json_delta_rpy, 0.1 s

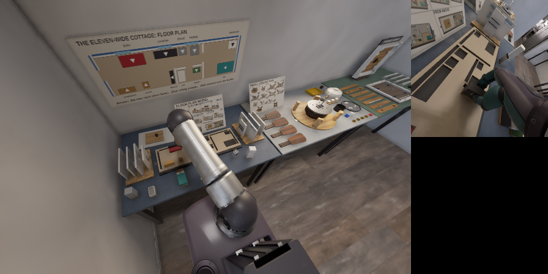R 573 -20 53, 5 3 -100, 0 -100 -3, 12, tips 15 34 124, 23 61 126, 6 61 125, -10 43 56, -22 42 51. Base. Camera 14 127 942, 58 -23 -78, -36 -93 0

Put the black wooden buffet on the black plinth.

{"arm": {"position": {"x": 0.5, "y": -0.3, "z": -1.3}, "grip": 0.00}}
